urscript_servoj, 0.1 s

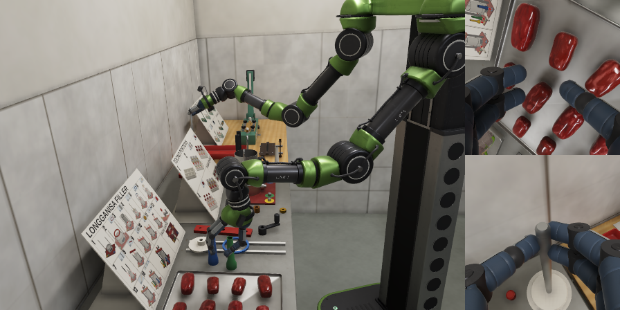R joints 45 33 79 47 -63 62, 671 -706 1111, 62 -60 -50, -69 -72 0, 4, tips 0 -10 144, 12 11 146, -12 11 146. L joints 0 37 63 0 -111 0, 726 220 937, 48 0 -88, -88 0 -48, 29, tips 0 24 146, 12 -22 147, -12 -22 147. Torso joints 687. Base. Camera 871 1117 1567, -20 -91 -36, -97 23 -5
servoj([0.7873, 0.5683, 1.3855, 0.8290, -1.0957, 1.0894]) # right
rq_move(246) # right
set_thumb([0.000, -0.010, 0.144]) # right
set_index([0.012, 0.011, 0.146]) # right
set_middle([-0.012, 0.011, 0.146]) # right
servoj([0.0014, 0.6386, 1.0965, -0.0005, -1.9319, -0.0012]) # left
rq_move(196) # left
set_thumb([0.000, 0.024, 0.146]) # left
set_index([0.012, -0.022, 0.147]) # left
set_middle([-0.012, -0.022, 0.147]) # left
set_torso([0.687])
set_base([0.000, 0.000, 0.0000])

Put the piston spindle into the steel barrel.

servoj([0.8236, 0.4893, 1.6973, 0.8254, -1.3120, 1.2170]) # right
rq_move(255) # right
set_thumb([0.000, 0.011, 0.133]) # right
set_index([0.012, -0.006, 0.138]) # right
set_middle([-0.012, -0.007, 0.137]) # right
set_index([0.012, -0.023, 0.147]) # left
set_middle([-0.012, -0.023, 0.147]) # left
set_base([0.000, 0.000, 0.0001])
